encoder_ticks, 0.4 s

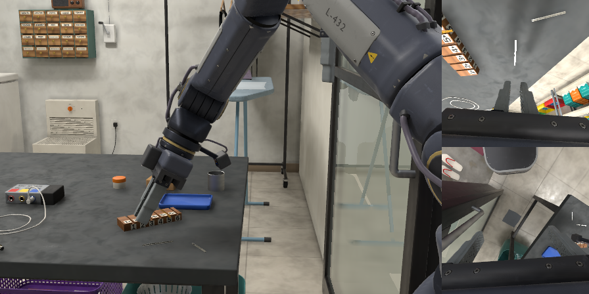R joints -37 33 1 76 -16 84 41, 446 10 296, 0 0 -100, 0 100 0, 110. L joints -8 51 -20 80 -45 49 102, 581 354 61, 10 48 -87, -97 23 1, 16. Torso joints 502. Camera -185 641 361, 84 -49 -22, -50 -87 0
1629,2428,2056,2911,1862,2999,2516,110,1961,2631,1818,2961,1532,2600,3209,16,502

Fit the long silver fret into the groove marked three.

1629,2428,2056,2911,1862,2999,2516,110,1964,2680,1806,2942,1533,2578,3252,16,502
